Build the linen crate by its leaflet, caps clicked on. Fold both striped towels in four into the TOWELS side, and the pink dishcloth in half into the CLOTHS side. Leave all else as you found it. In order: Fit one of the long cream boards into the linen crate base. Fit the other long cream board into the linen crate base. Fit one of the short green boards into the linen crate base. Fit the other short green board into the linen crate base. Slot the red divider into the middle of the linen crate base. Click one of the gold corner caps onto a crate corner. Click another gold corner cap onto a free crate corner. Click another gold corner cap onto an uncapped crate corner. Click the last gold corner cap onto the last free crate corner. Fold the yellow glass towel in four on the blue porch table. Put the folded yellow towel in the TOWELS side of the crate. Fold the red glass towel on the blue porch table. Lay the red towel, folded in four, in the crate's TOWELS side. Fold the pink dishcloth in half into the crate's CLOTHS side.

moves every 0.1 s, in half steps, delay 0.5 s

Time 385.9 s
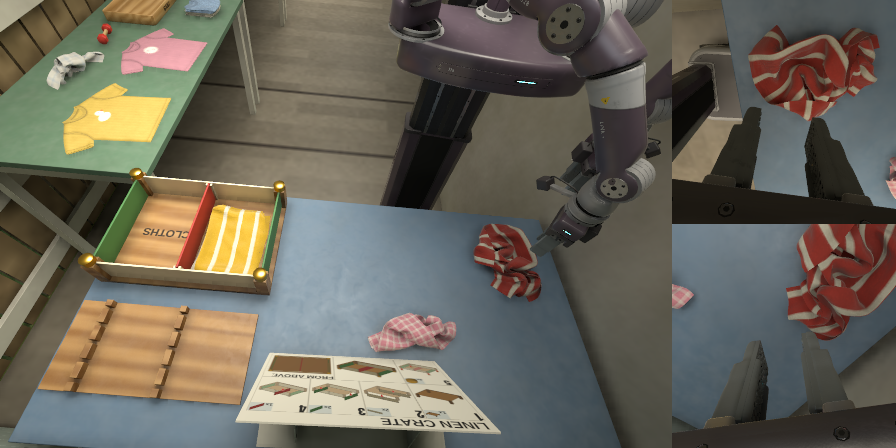C556 R628652340500600500567500574030e595551383 L652643378500600500470500404038e650516386

R497542503e500546500 L498542504e502544499
R500540503e500542500 L498540504e500542500
R500538503e500542500 L500538503e500542500
R500538503e500542500 L498538501e500540500
R498538501e500542500 L497540503e500542500
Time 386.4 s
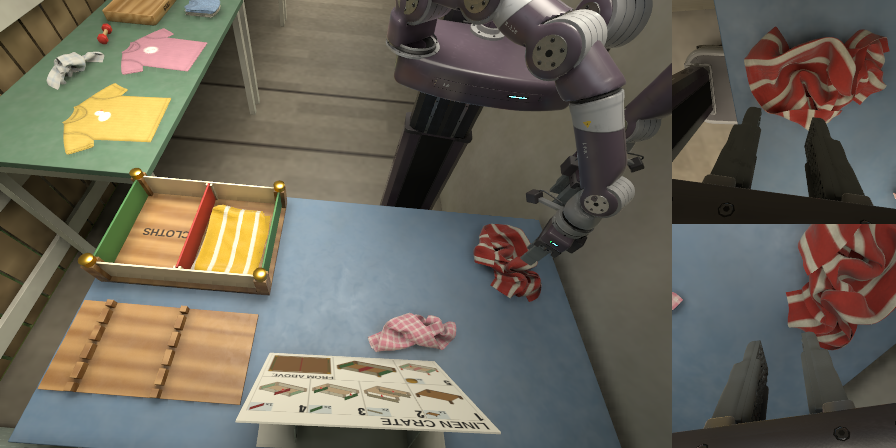C556 R628664340500600500567500574030e595563383 L652655378500600500471500404038e651528385

R497538503e500542500 L497538503e500542500
R497536503e500540500 L498538501e500540500
R498538501e500542500 L500540503e502542499
R498540501e500544500 L500540503e502542499
R500538503e500542500 L498536501e500540500
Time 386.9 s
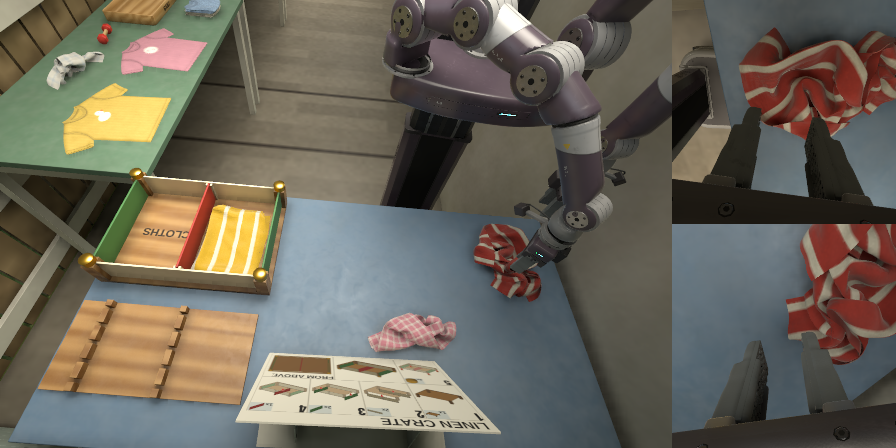C556 R628676340500600500567500574030e595575383 L652667378500600500470500404038e651540385

R500536503e500538500 L497536503e498538501
R497536503e500538500 L498536504e500538500
R497532503e500534500 L498532501e500534503
R498520501e500526503 L498520501e499524508
R500508503e500516503 L498508501e500512506
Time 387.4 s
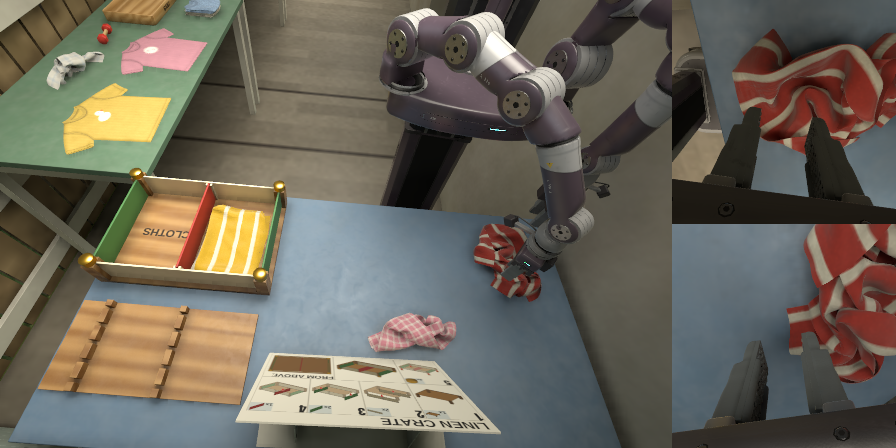C556 R628687340500600500567500574030e595586383 L653678378500600500470500404038e651551385

Re498506501 Le501504502
hold
hold
R503508500502500499496
R508516501
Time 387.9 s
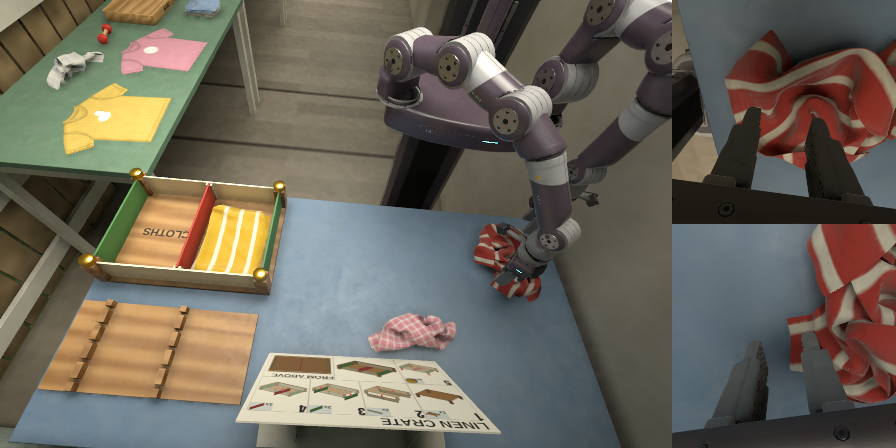C556 R628694340500600500567500574030e595594383 L653685378500600500471500404038e650559386

R514522504502502499500
R515528505503502497500
R513532502 L498500504
R507534502500500497500
R503526503
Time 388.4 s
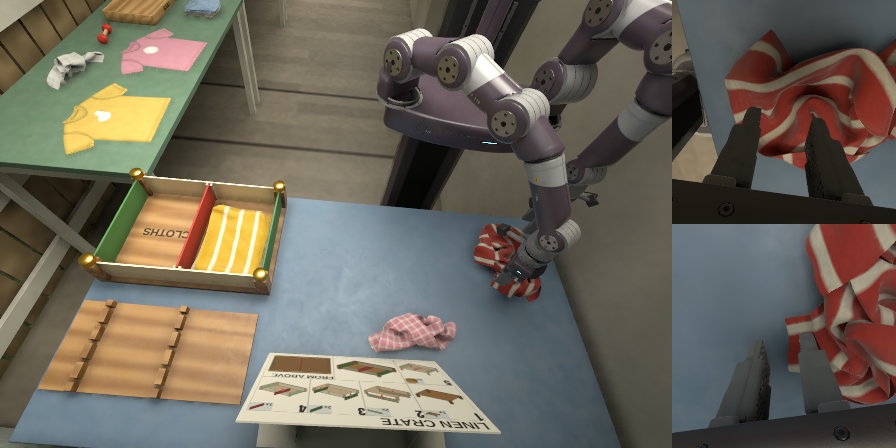C556 R629696340501600501567499574026e595597383 L652685378500600500471500404038e650559386

R498518501
hold
R498500501
hold
hold
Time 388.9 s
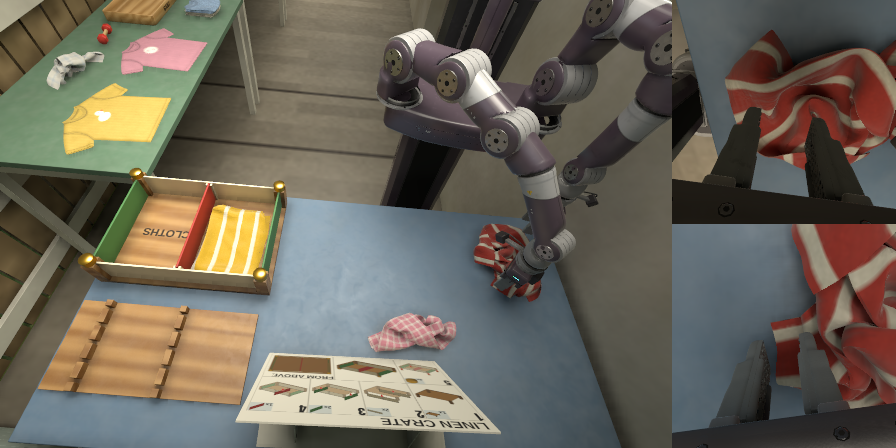C556 R633705340502600503567496574026e596607383 L652685378500600500470500404038e650559386

hold
R498502501
R498506501
R498508504
R498508504
R498510501
R498510501
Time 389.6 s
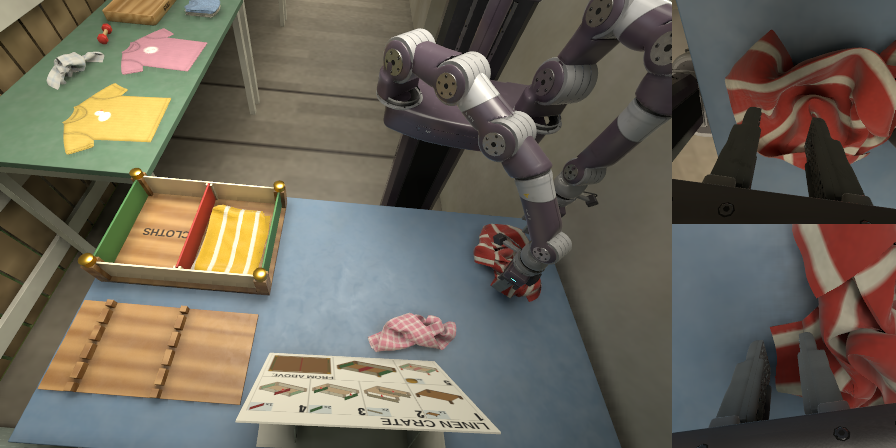C556 R633706340502600503567497574026e596608383 L652685378500600500470500404038e650559386

R498508501
R500508503
R498510504
R498498501
hold
